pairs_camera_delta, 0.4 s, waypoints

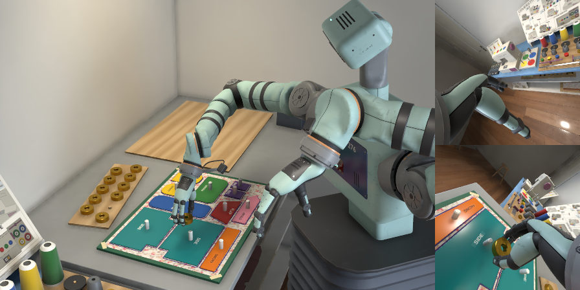R -89 198 1435, -1 89 45, -47 39 -79, 34, tips 13 14 104, 20 61 105, 5 60 105. L 108 123 859, 1 90 44, 87 -22 43, 81, tips 13 10 103, 18 -89 104, 3 -90 105. Base. Camera 885, 0 -90 -44

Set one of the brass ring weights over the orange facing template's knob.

R: position x=+90 y=+29 z=-46 rotation rx=-0.3 ry=-19.0 rz=-10.1 grip=-15 thumb thumb_x=+1 thumb_y=+11 thumb_z=-2 index index_x=-1 index_y=-5 index_z=-1 middle middle_x=+0 middle_y=-6 middle_z=-2 | L: position x=+0 y=+0 z=+0 rotation rx=+0.1 ry=+0.0 rz=+0.0 | base forward=+0 left=+0 turn_left=+0.0
